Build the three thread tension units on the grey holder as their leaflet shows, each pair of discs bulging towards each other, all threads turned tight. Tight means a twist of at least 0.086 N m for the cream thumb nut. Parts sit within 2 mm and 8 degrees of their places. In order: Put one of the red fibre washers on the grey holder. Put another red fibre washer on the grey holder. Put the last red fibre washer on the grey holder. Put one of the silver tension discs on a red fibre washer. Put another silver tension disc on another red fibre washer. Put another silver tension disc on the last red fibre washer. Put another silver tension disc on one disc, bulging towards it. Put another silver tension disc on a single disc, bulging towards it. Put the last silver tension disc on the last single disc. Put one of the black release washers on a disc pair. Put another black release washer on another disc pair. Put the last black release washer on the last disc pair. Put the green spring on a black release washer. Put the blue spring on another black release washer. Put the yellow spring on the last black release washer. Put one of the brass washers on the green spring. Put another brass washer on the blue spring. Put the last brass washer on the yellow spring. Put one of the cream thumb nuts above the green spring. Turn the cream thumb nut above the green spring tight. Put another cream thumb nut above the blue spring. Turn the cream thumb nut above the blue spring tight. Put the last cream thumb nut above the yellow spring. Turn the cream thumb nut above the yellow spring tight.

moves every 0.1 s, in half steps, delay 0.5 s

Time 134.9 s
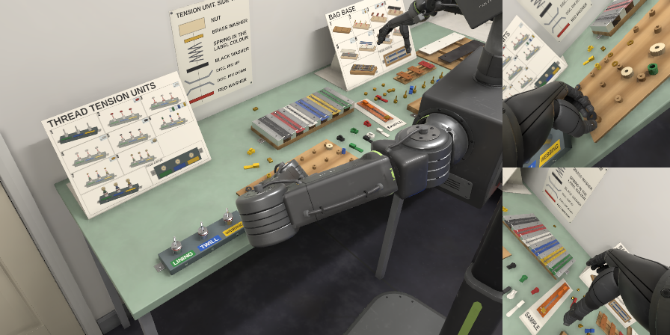C541 R603659576500600500428500569081t513490603i518589604m503590605r489590602l476588586e692630545 L503719468500600500556500417012t512474604i520448605m505450604r492466551l482466547e499640383

L379468433500490500500
L376480431501490502500
L376490429501490502500
L374494430501490502500
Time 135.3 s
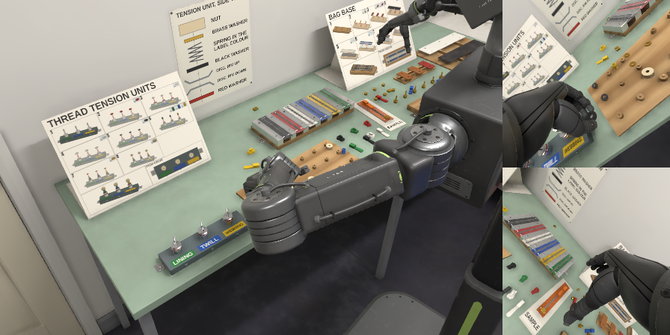C541 R603659576500600500428500569081t513490603i518589604m503590605r489590602l476588586e692630545 L492710462500600500560500420013t512474604i520448605m506450605r491465551l482466546e504636373

L376496429501490502500
L376498429501490502500
L381498432501492502500e491494511
L396500440e487494518
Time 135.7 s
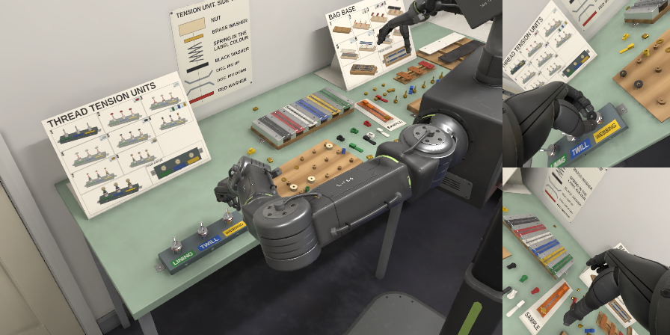C541 R603659576500600500428500569081t513490603i518589604m503590605r489590602l476588586e692630545 L474705452501600500564499423013t512474604i520448605m506450605r491465551l482466546e508634366

L413504450e484494523
L440512465
L462520477
L482518488
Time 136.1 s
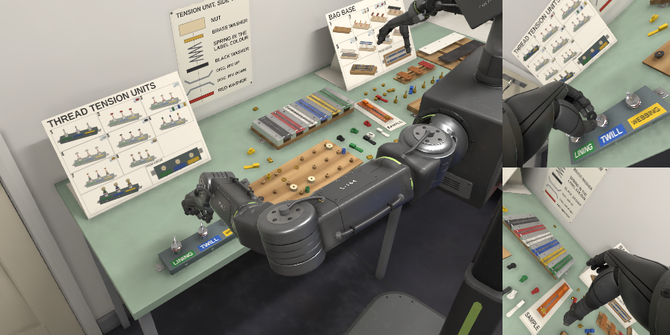C541 R603659576500600500428500569081t513490603i518589604m503590605r489590602l476588586e692630545 L455705441501600500568500426013t512474604i520448605m506450605r491465551l482466546e508634366

L492512494
hold
hold
Lt502495499i499504499m500501500
